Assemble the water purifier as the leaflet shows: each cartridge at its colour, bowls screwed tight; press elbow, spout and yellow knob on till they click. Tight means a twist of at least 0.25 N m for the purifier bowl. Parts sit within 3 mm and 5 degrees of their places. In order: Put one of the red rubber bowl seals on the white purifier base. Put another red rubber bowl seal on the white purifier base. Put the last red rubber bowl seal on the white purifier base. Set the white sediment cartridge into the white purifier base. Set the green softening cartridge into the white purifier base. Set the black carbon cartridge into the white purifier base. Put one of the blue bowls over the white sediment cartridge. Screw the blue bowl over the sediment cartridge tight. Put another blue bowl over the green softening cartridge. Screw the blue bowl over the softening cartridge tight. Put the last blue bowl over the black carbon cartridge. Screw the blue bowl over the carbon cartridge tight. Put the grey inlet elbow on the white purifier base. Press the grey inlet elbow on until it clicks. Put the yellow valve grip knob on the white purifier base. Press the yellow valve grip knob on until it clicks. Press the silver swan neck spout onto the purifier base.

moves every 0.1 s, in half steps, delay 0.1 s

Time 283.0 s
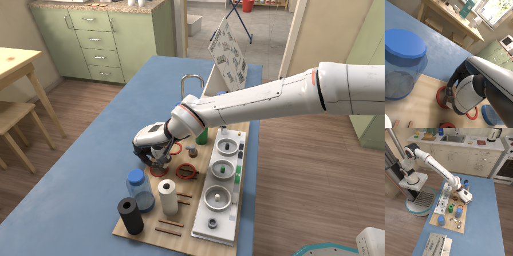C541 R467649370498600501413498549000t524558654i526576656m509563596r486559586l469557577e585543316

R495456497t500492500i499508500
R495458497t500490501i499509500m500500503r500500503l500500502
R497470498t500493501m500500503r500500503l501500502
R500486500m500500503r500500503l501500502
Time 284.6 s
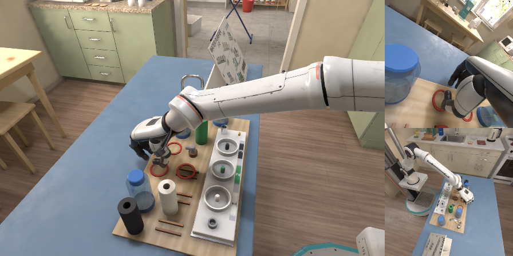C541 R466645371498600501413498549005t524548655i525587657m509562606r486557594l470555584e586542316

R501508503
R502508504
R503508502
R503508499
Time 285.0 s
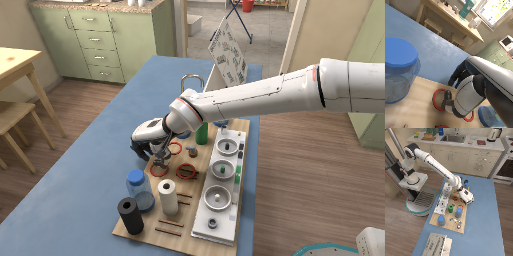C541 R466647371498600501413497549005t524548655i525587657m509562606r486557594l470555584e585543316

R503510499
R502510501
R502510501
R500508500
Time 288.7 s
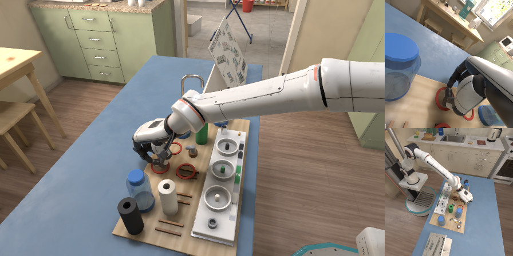C541 R469644372496600503412495547000t525556654i527578656m509564589r486561579l469559572e590538315

R563456515505490512500
R561466514505490512500
R556472511503490511500
R553476507504490509500
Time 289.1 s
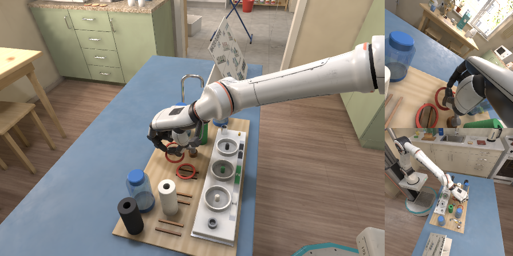C541 R482635375487599506410485540000t525556654i527578656m509564589r486561579l469559572e603530312

R553480505504492509500
R551484499502492508500
R551486495502492508500
R553488488501490510500
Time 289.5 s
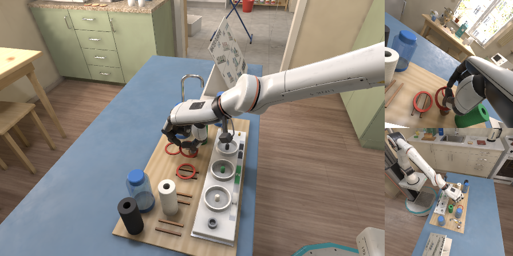C541 R492630376479597508409477534000t525556654i527578656m509564589r486561579l469559572e613526309

R555492481503490511500
R556494474503490511500
R560498467503490511500
R568502458502488513500
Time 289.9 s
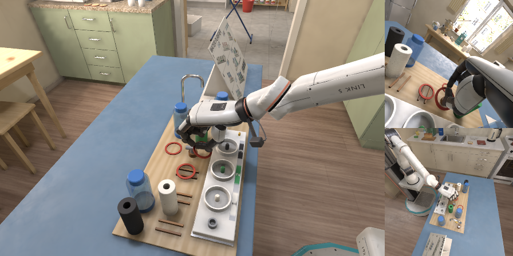C541 R504628371470595510409468527000t525556654i527578656m509564589r486561579l469559572e623522303

R565508454501490510500
R551514462499494506500
R532520477499496502500
R515520490
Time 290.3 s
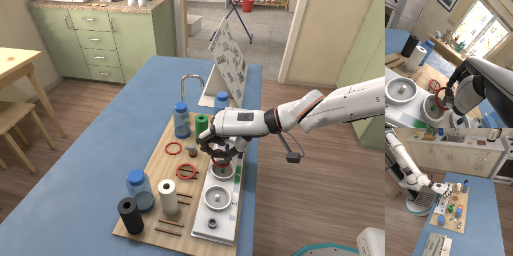C541 R516630363462592510411461521000t525556654i527578656m509564589r486561579l469559572e630520298

R503512495
R499506497
hold
hold
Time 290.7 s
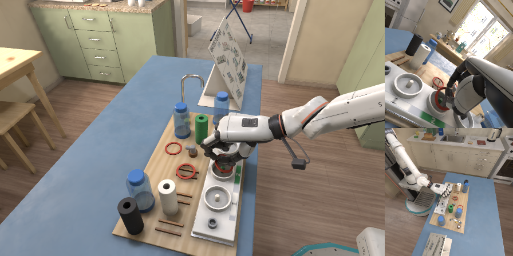C541 R517632362462592509410461521000t525556654i527578656m509564589r486561579l469559572e629520299

hold
R501504498
R499508497
R498508496
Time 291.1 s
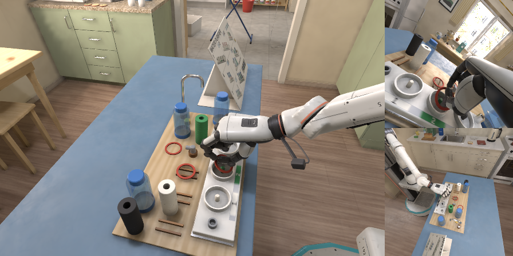C541 R517633362463592509410462521000t525556654i527578656m509564589r486561579l469559572e629520299

R497508498
R501508498
R503508499
R503506499
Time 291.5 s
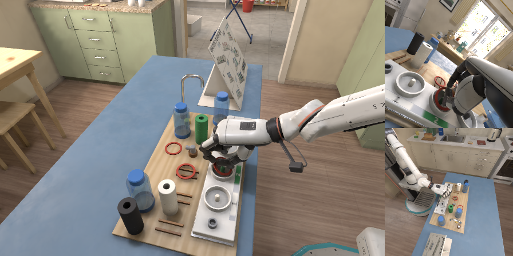C541 R516635361463592509410462521000t525556654i527578656m509564589r486561579l469559572e628521300

R504508500
R505508499
R503508499
R500498500
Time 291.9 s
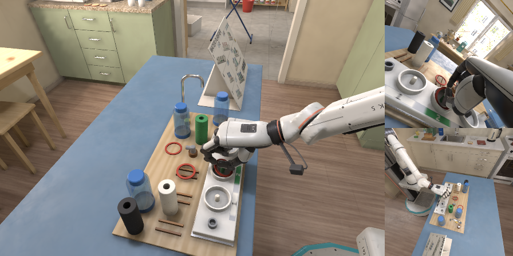C541 R517637361462592509410461521000t525557654i526578656m509564589r486561579l469559572e627521301

hold
hold
hold
R503498499
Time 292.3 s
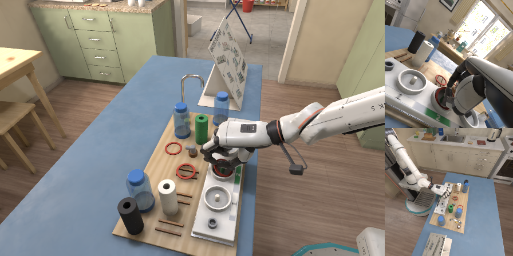C541 R516637362463592509410462521000t525557654i526578656m509564589r486561579l469559572e627521301

hold
Rt500504498i501496498
R503498499t500501499i500499499
R505498499t500499500i500501500
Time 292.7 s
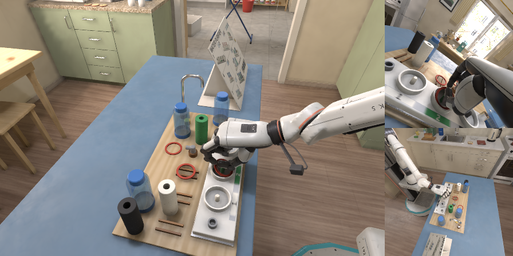C541 R517636361463592509410462521000t525557654i527578656m509564589r486561579l469559572e628521300

R505496499t500498500
R505494499t500497500i500502500
R505486499t500496500i500503500m500499502r500499501l500499501
R503474499t500494500i499505500m500499508r500498506l500498505
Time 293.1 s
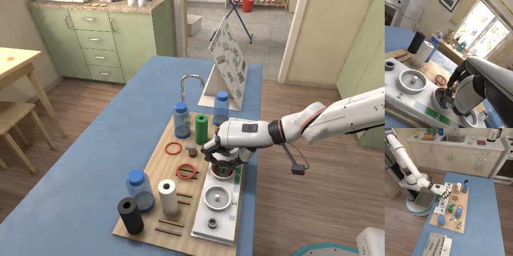C541 R518636361463592509410462521000t525554654i526580656m509564589r486561579l469559572e629520299

R500460500m500499508r500498505l501496506
R500454500m500500509r500498509l501498507
R502466501t499499501m500499507l501499504
Rr500499506
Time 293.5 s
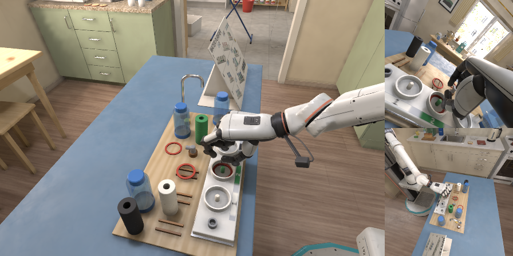C541 R518627361462592509410461521003t525549654i526585657m509562600r486558588l469556580e633520295

Rm499500503l501500502
Rm499500503r500500503l501500502
Rl500500503
hold
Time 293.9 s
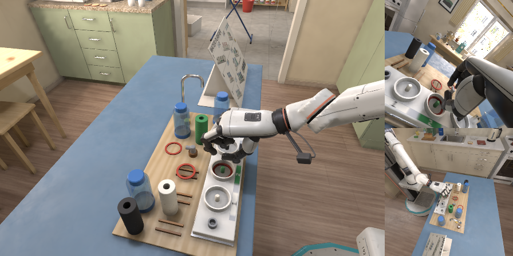C541 R518627361463592509410462521003t524549655i526585657m508561605r486557593l470555583e633520295

R500492500l500500502
R497478501
R483474509501498498500
R461486524501494494500
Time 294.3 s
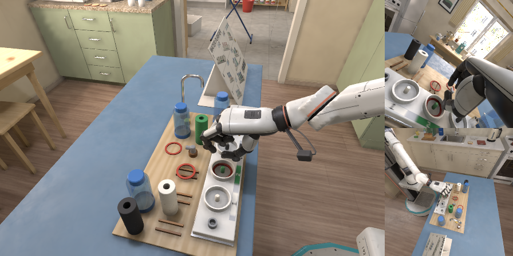C541 R516623362463592509410462520003t524549655i526585657m508561605r486557594l469555585e633520295

R443500536503490490500
R432504542505484487500
R431508544507482483500
R431514544508482482500
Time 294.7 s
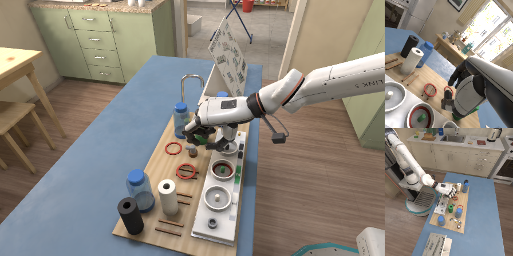C541 R503625371473596508404472509003t524549655i526585657m508561605r486557594l469555585e620523307

R433520540508480482500
R434524539507480483500
R440528537508482486500
R441532535508484486500
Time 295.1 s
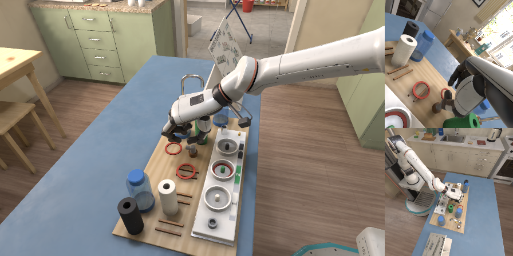C541 R489631380486598510401486493003t524549655i526585657m508561605r486557594l469555585e604532319

R442534534505484487500
R445536533506486490500
R454534529505490491500
R463532520504494498500
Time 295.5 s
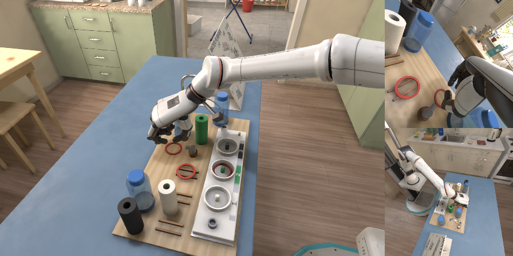C541 R478640388495599512402498482003t524549655i526585657m508561605r486557594l469555585e590546329

R476526514502498501500
R490518506
R500508500
hold
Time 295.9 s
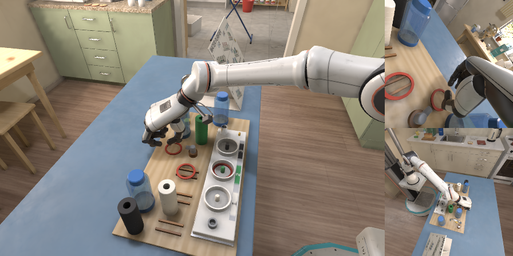C541 R474645390496599512402498481003t524549655i526585657m508561605r486557594l469555585e587550331

hold
hold
hold
R501500498
R501504498
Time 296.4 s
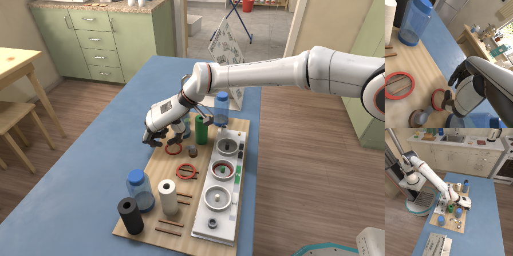C541 R474645390495599513402497481003t524549655i526585657m508561605r486557594l469555585e587550331

R501508498
R501508498502498501500
R501508498
R501508498
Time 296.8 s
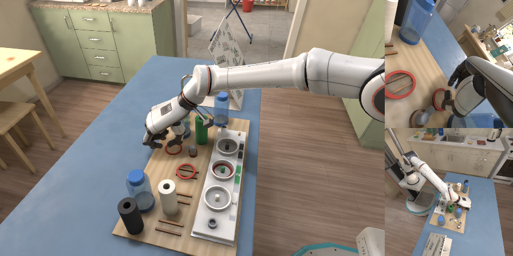C541 R474647389495599513402497480003t524549655i526585657m508561605r486557594l469555585e587550331

R503508499
R503508499
R503508499
R501508498
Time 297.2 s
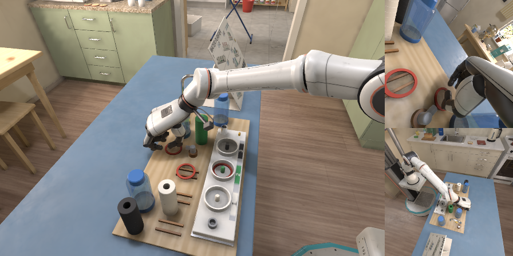C541 R474649389495599513402497480003t524549655i526585657m508561605r486557594l469555585e586551332

R500508500
R500508500
R501498498
Rt500499500
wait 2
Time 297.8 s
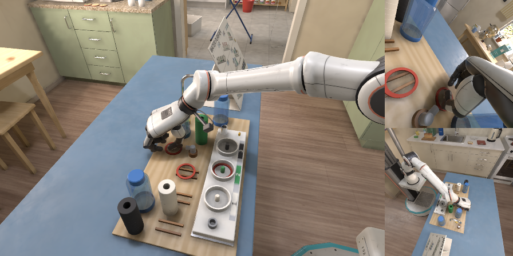C541 R474650389495599513402497480004t524548655i525585656m508561605r486557594l469555585e586551332

Ri499500500
hold
Rt500501500
Rt500505500i500495500
hold
Rt500504500
Rt500503500i501495500
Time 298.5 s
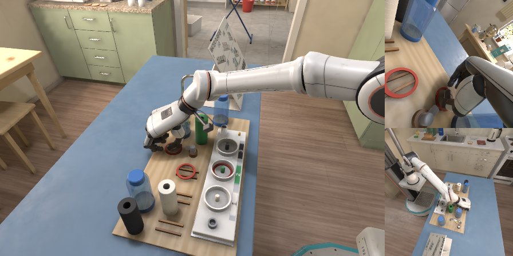C541 R474650389495599513402497480000t524552655i526582657m509561605r486557594l469555585e586551332

Rt500503500i501495500
Rt500504500i501495500
Rt500504500i501495500m499501500
R503500499t500500499i500499499
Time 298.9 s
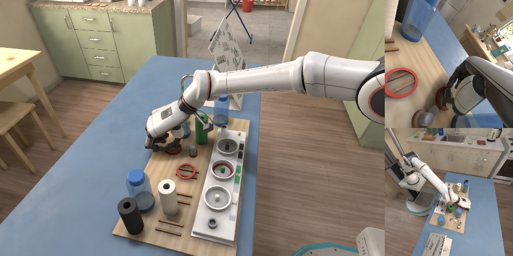C541 R474650389495599513402497480000t524556655i527577657m508561605r486557594l469555585e586551332

Rt501502498i501497498m500500499r500500499l501500499
Rt501504497i501496497m501500495r500500496l501501496
R502500501t501506497i500495497
Rm501500495r500500496l501501496
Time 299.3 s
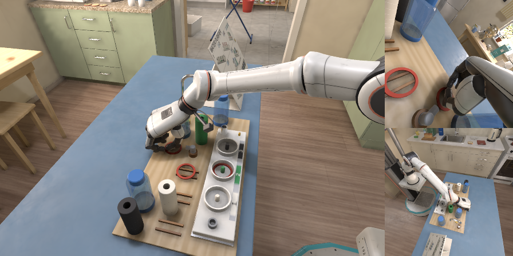C541 R474650389495599513402497480000t524555655i527577656m509562602r486557591l470556582e586551332

Rm500500496r500500496l501501497
R501500498m500500496r500500496l501501497
Rm500500496r500501496l500501497
Rm500500496r499501496l500500497
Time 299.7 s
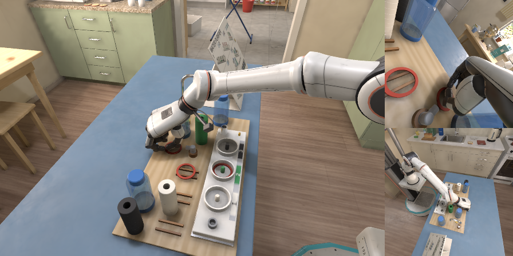C541 R474650390495599513402497480000t524555655i526577656m509562596r486557586l470557578e586551332

Rm500500496r499501496l500501497
Rm500501496r499501496l500501497
hold
Rm500502498r500502498l500501498
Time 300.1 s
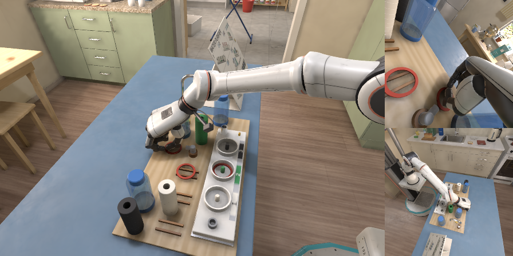C541 R474650390495599513402497480000t524555655i526577656m509563591r486559581l469559574e586551332

R501498498
R501490498
R503476499r499502499
R510452499
R521430496500500504500
